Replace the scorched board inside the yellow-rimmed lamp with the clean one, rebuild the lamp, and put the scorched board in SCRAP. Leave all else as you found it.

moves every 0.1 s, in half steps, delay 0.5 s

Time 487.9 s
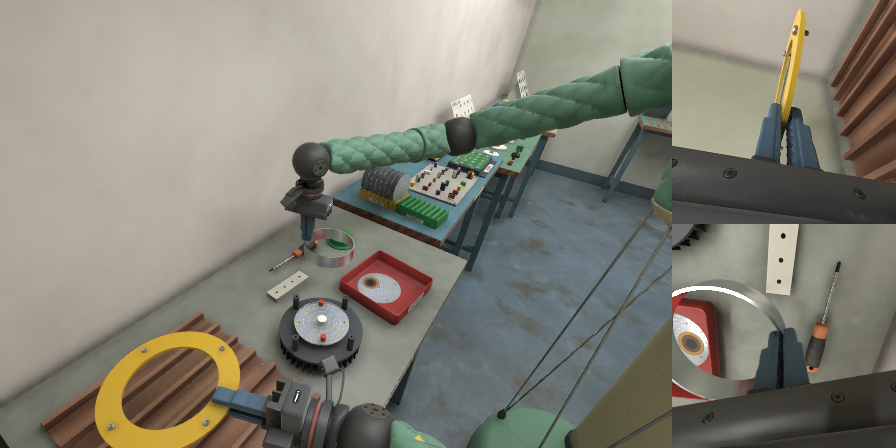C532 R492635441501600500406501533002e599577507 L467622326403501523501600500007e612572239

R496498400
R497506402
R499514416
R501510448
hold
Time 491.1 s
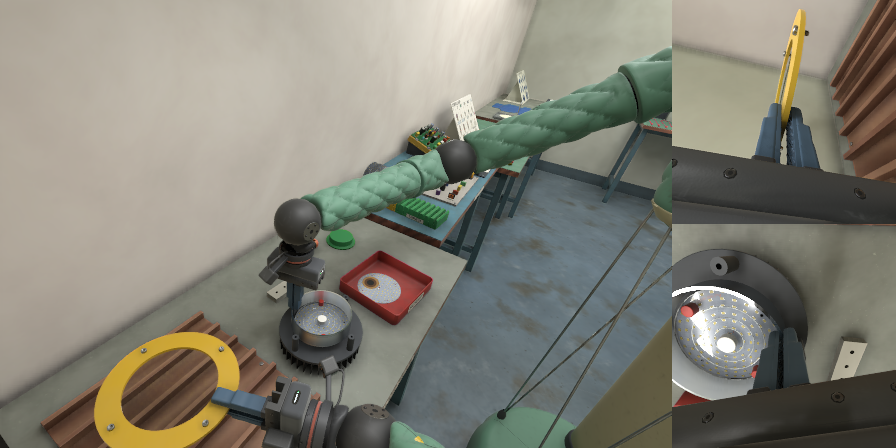C532 R489646395501600500406501533002e589582475 L467622326403501523501600500007e612572239

hold
R503500503500500500514
hold
R501498502
hold
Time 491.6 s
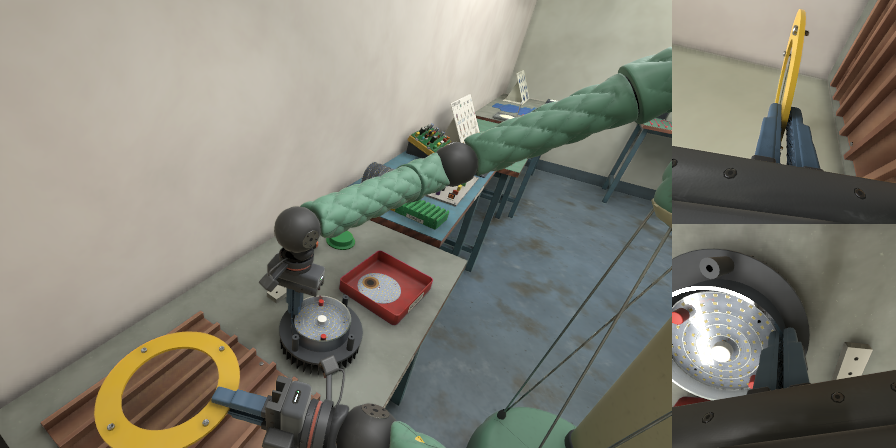C532 R489649395500600500406501533002e589583474 L467621326403501523501600500007e612572239

hold
R504496502
hold
hold
hold
hold
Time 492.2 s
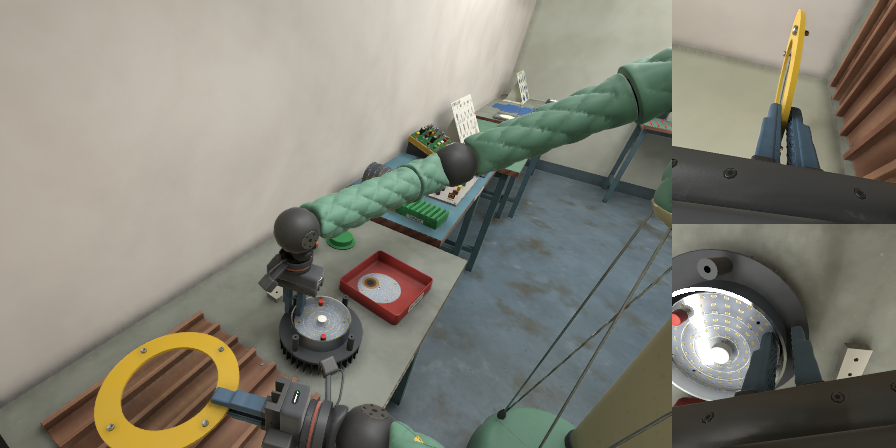C532 R489649395501600500406501533016e589583474 L467622326403501523501600500007e612572239

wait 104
R503480503
R502464506500502500503
R500454526500512500500
R499456547500524500507e495484519 L508494507
R497470567500534500500 L531496534
R499486575500538500503 L557498564e497518518
R500498577499538498500 L573500580e496520521
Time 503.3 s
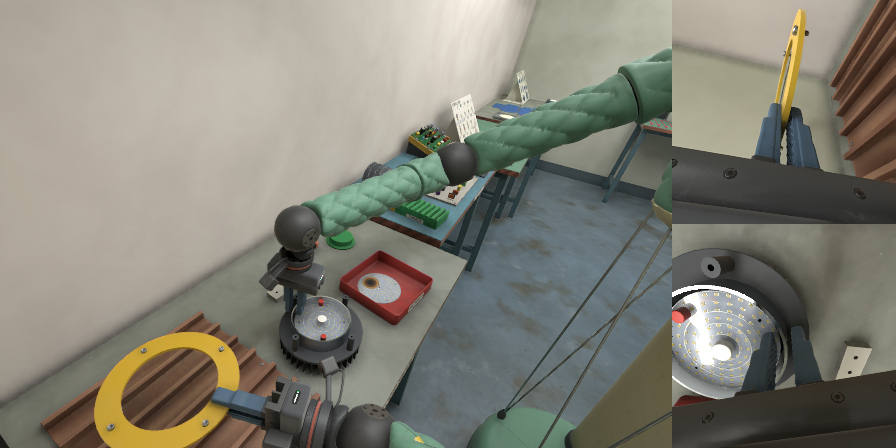C532 R489646395500600500406501534016e589582475 L467622326403501523501600500007e612572239

R498496577498538501504 L573498580
R498498577500540500500 L573500580
R498500577500540500504 L573500577
R498498577500540500500 L574500579500502500500e496528529
R498496577500540500504 L571500579e492526532
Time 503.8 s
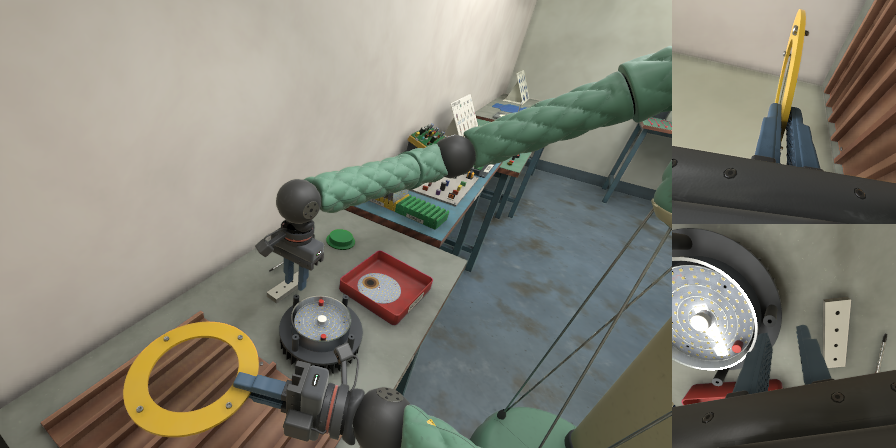C532 R488640411501600500419501559026e592582486 L476622337403501523501600500007e612574240

R496496578500540500500 L573500580e493530536
R498498577500538500504 L571502579e496536539
R498498577500538500500 L573498580500500503500e494536541
R499498578501540502504 L573502580e495538545
R499496578501540502500 L570506577e497540547
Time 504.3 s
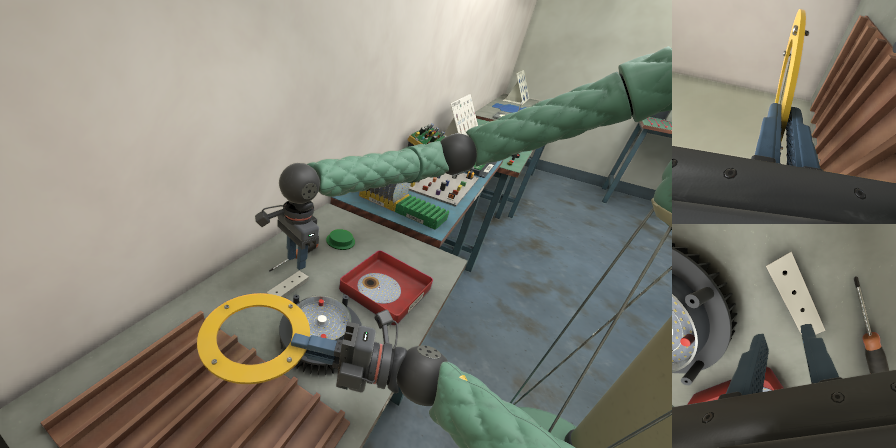C532 R487640431500600499446501584038e597583495 L495623357403502523502600500007e614580244

R498496574500540500504 L564512569e499538547
R498498577500540500500 L550530552
R497496572500544500500 L532548533
R500498544500566500500 L517556515
R500496516500590500500 L507556502
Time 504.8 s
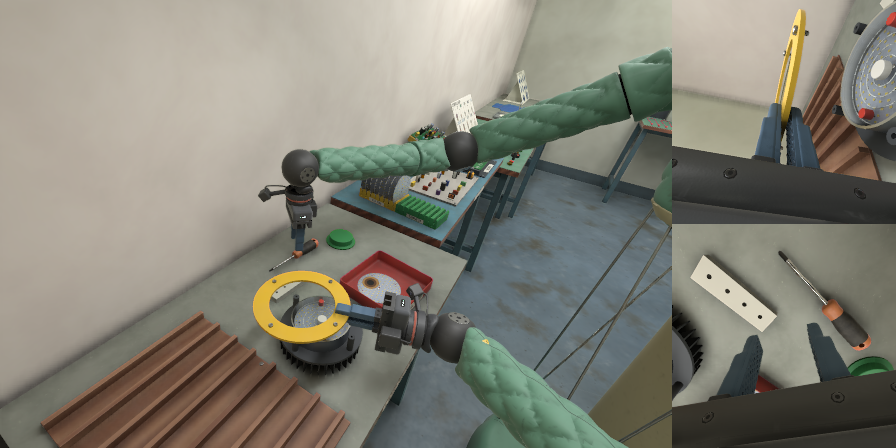C532 R485640451500600499479500598046e602584503 L513625378403502523502600499007e614589253

R503498497500602500500 L502544499e498514520
R502496496501602502500e493520462 L500528497
R503496497502602499500 L503510497
R502496499500604500500 L503500497
R503496497500602500500
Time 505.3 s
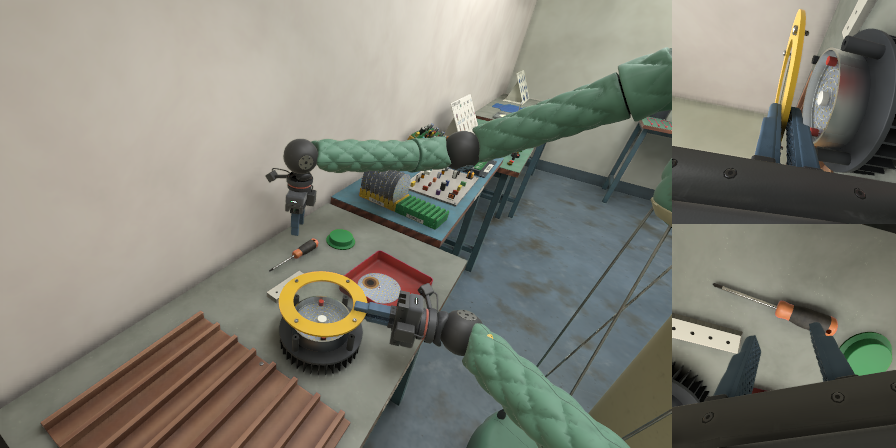C532 R484640465500600499532501595050e606587505 L521638386403502523502600499007e617598261

R504498499500604500500
R502496499501602502500e491518454
R502496499503604500500
R502496499502606499500
R503504497500596500500
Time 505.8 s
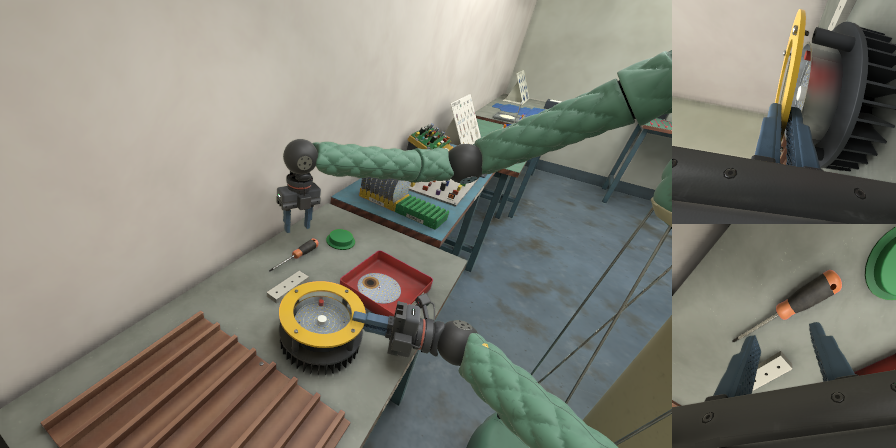C532 R484640465500600500596500529050e608594498 L521642386403502523502600499007e617598262

R503540500501562502500e494512461
R504574499e495506475
R503556503
R501520502
hold
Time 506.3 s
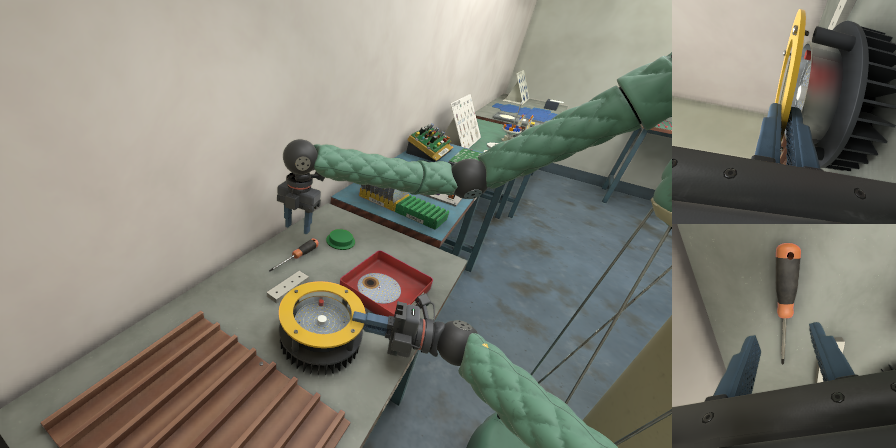C532 R484640465500600500586500449050e609599489 L521642386403502523502600499007e617598262

hold
hold
R502496499
R500496497
hold
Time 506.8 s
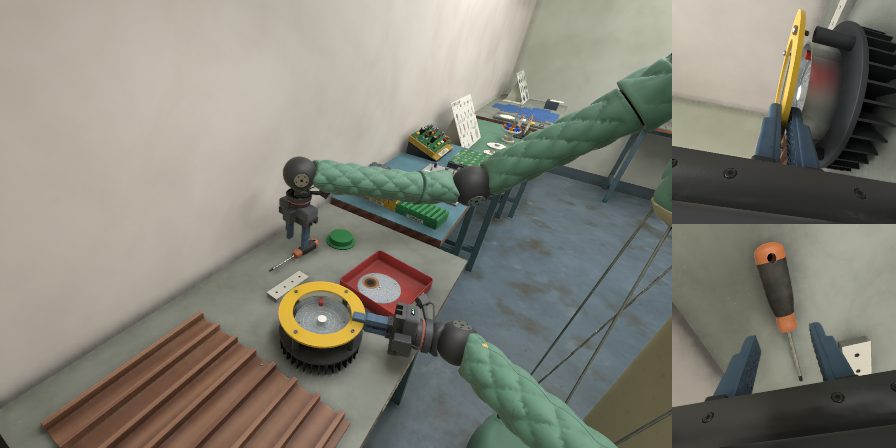C532 R484652465500600501575501434050e610603484 L521642386403502523502600499007e617598262

hold
hold
hold
hold
hold
hold
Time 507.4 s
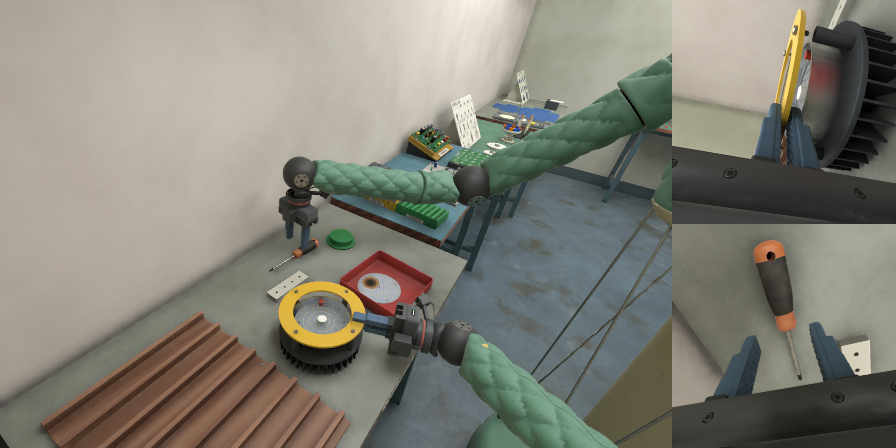C532 R484651465500600501575501434050e610603484 L521642386403502523502600499007e617598262

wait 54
L501498502
L503502503500502503500
hold
hold
hold
hold
hold
hold
hold
hold
hold
hold
hold
hold
hold
hold
hold
hold
hold
hold
L502494499
hold
L502494499
hold
hold
hold
hold
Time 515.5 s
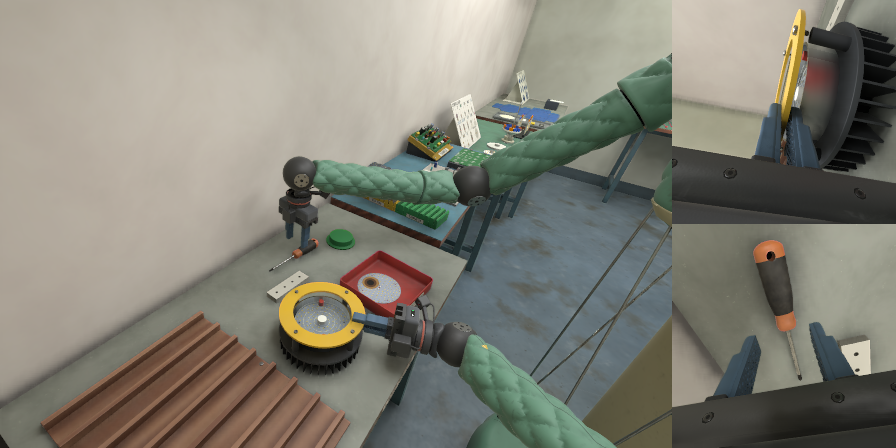C532 R484651465500600501575501434050e610603484 L521643386403502524502600499007e617598262

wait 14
L503496500
L503500500
L503502500
hold
L503498500
hold
hold
L502494499
hold
hold
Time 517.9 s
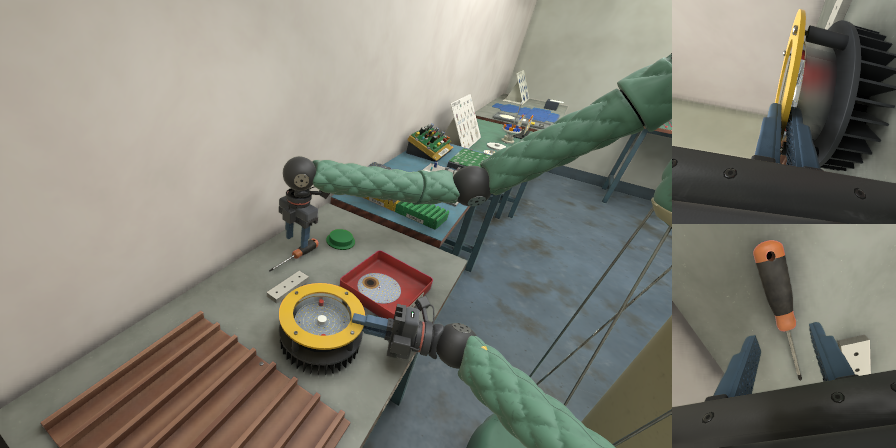C532 R484651465500600501575501434050e610603484 L521644386403502524502600499007e617599262

hold
hold
hold
hold
hold
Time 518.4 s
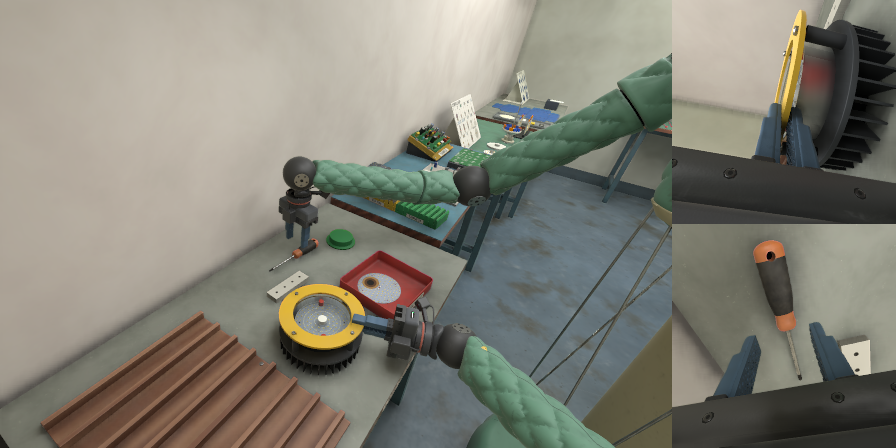C532 R484651465500600501575501434050e610603484 L521644386403502524501600498007e617599262

hold
hold
hold
hold
hold
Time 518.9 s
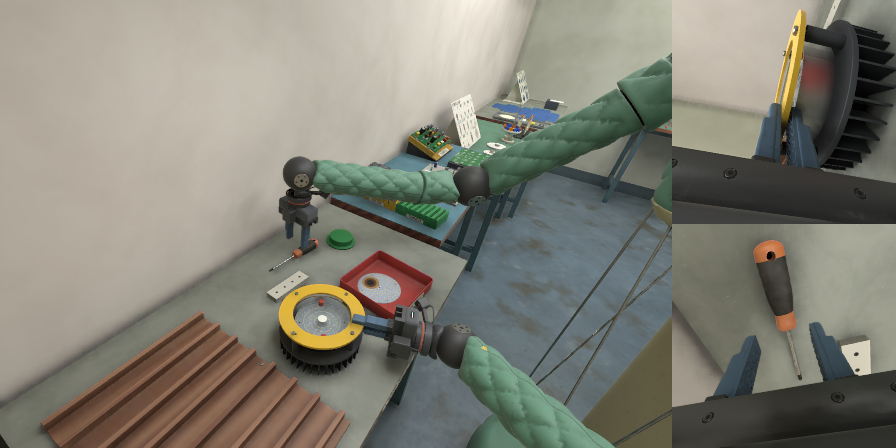C532 R484651465500600501575501434050e610603484 L521644386403502524502600498007e617599262

hold
hold
L503490500
L503484500
hold
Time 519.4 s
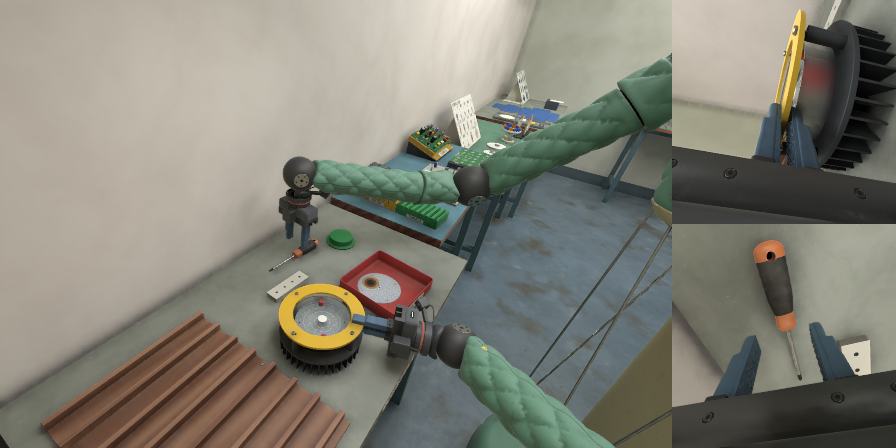C532 R484651465500600501575501434050e610603484 L521644386403502524502600499007e617598262

hold
hold
hold
hold
hold
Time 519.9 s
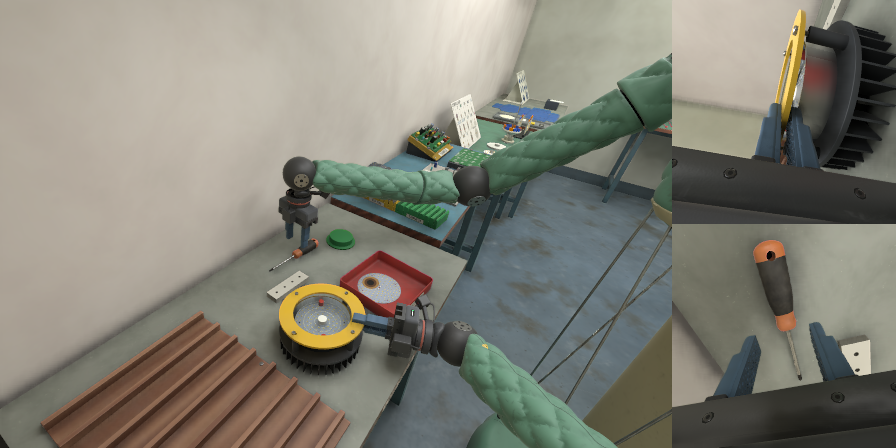C532 R484651465500600501575501434050e610603484 L521643386403504524504600498007e617598261

hold
hold
hold
hold
hold
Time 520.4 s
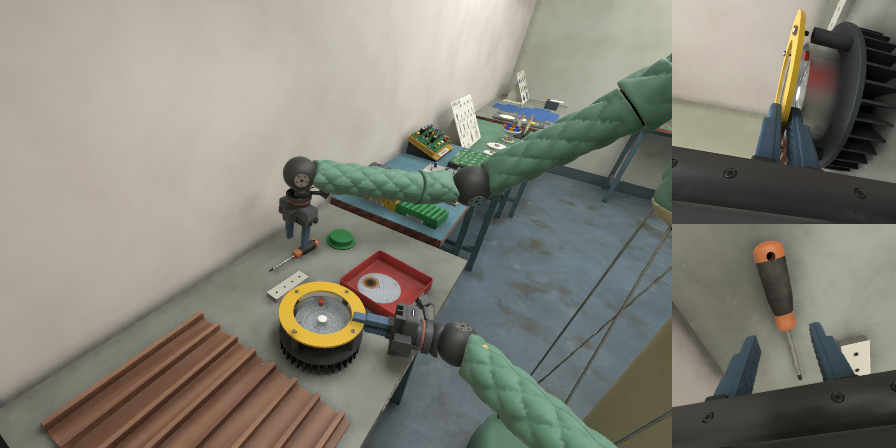C532 R484651465500600501575501434050e610603484 L521642386403502524502600499007e617598262

hold
hold
hold
hold
hold
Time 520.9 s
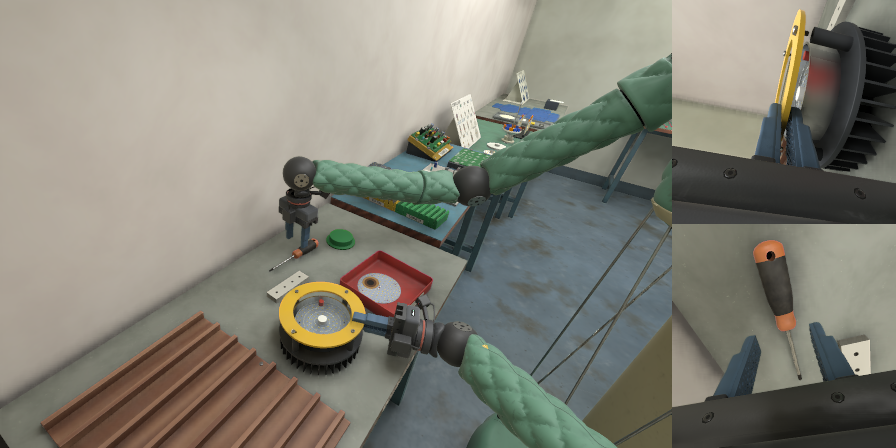C532 R484651465500600501575501434050e610603484 L521642386403502524502600499007e617598262

hold
hold
hold
L503496500503498503500
L504496502504498502500
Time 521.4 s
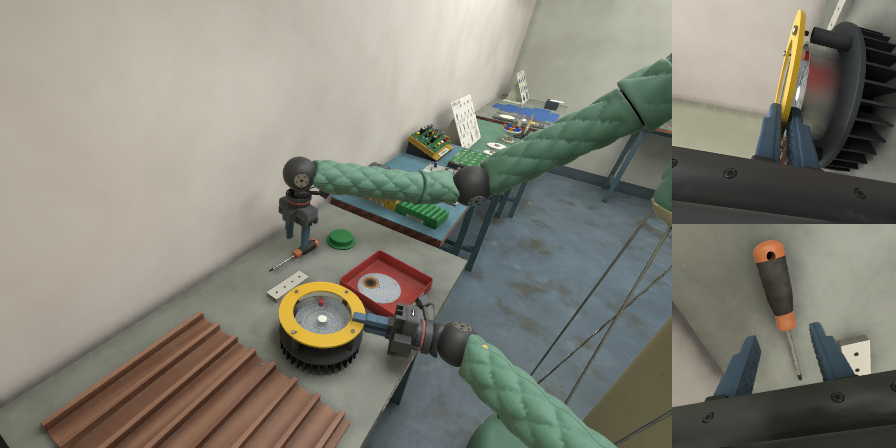C532 R484651465500600501575501434050e610603484 L521642386403502524502600499007e617598262

hold
L501496502
hold
hold
hold
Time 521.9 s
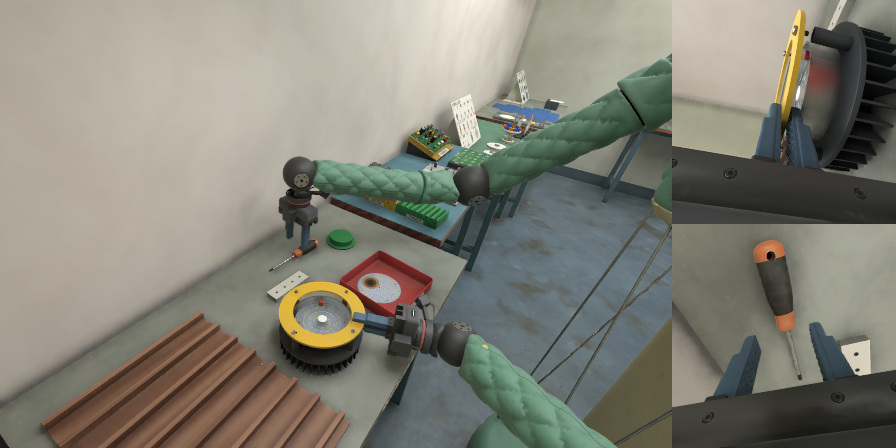C532 R484651465500600501575501434050e610603484 L521643386403501523501600500007e617599262

hold
hold
hold
hold
hold
